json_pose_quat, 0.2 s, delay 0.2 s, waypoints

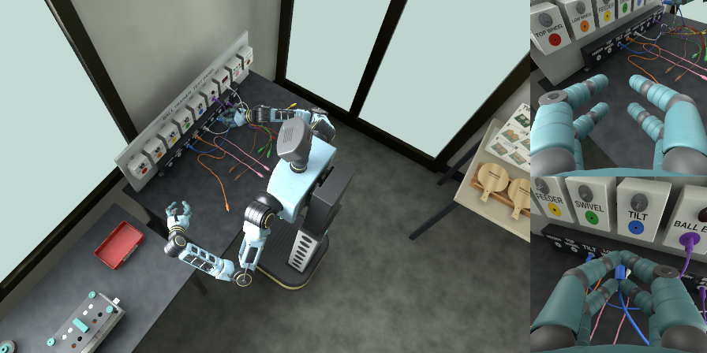R 547 -135 229, 84 32 -44, 36 -93 0, 0, tips 19 -3 131, 19 7 133, -19 8 131, -19 -7 132. L 402 358 255, 59 -69 -43, -76 -65 0, 22, tips 19 19 131, 19 -19 131, -19 -19 131, -19 19 131. Base. Camera -206 664 1731, 24 -39 -89, -82 -57 3
{"right": {"position": [0.547, -0.135, 0.229], "rotation": [0.096, -0.834, -0.157, -0.520], "gripper": 0.000, "thumb": [0.019, -0.003, 0.131], "index": [0.019, 0.007, 0.133], "middle": [-0.019, 0.008, 0.131], "ring": [-0.019, -0.007, 0.132]}, "left": {"position": [0.402, 0.358, 0.255], "rotation": [0.224, 0.766, -0.355, 0.486], "gripper": 0.022, "thumb": [0.019, 0.019, 0.131], "index": [0.019, -0.019, 0.131], "middle": [-0.019, -0.019, 0.131], "ring": [-0.019, 0.019, 0.131]}, "base": [0.000, 0.000, 0.000]}

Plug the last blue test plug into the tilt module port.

{"right": {"position": [0.588, -0.118, 0.218], "rotation": [0.019, -0.798, -0.022, -0.603], "gripper": 0.001, "thumb": [0.019, 0.021, 0.115], "index": [0.019, -0.031, 0.105], "middle": [-0.019, -0.024, 0.108], "ring": [-0.019, 0.028, 0.107]}, "left": {"gripper": 0.023, "index": [0.019, -0.020, 0.131], "ring": [-0.019, 0.020, 0.131]}}
